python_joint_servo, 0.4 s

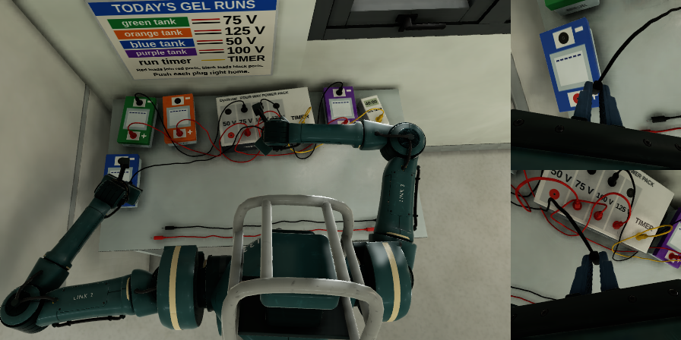R joints 95 18 -93 103 -105 86 43, 464 -9 245, 34 -1 -94, 65 -72 24, 12. L joints 86 101 -105 125 -119 59 5, 353 456 147, 36 13 -92, -43 -86 -29, 12. Torso joints 453. Base. Camera 60 59 1193, 30 -1 -95, -3 -100 0
right.servo_j([1.662, 0.311, -1.629, 1.806, -1.836, 1.504, 0.744])
right.gripper.move(0.012)
left.servo_j([1.507, 1.758, -1.840, 2.186, -2.079, 1.036, 0.081])
left.gripper.move(0.012)
torso.move(0.453)
base.move(0.000, 0.000, 0.000)

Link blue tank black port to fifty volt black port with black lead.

right.servo_j([1.610, 0.165, -1.626, 1.593, -2.029, 1.335, 0.917])
right.gripper.move(0.000)
left.servo_j([1.541, 1.813, -1.910, 2.074, -2.043, 0.757, 0.171])
left.gripper.move(0.000)
